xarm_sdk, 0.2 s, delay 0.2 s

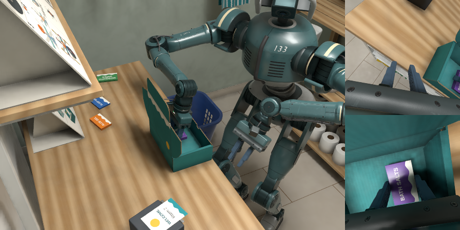R 484 -120 877, 23 -9 -97, -36 -93 1, 54. L 480 164 947, 56 -14 -82, 1 -99 17, 28. Base. Camera 1215 624 1840, -54 -55 -64, -71 71 -2
right.set_servo_cartesian([484.5, -120.3, 877.3, 179.7, -14.1, -21.0])
right.set_gripper_position(421)
left.set_servo_cartesian([480.1, 164.4, 946.7, 168.2, -33.1, 7.2])
left.set_gripper_position(218)
base.move(0.0, 0.0, 0.0)

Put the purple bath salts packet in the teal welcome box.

right.set_servo_cartesian([484.3, -120.4, 876.3, 179.7, -14.1, -20.9])
right.set_gripper_position(513)
left.set_servo_cartesian([480.4, 164.2, 946.4, 168.2, -33.1, 7.1])
base.move(0.1, 0.1, 0.0)
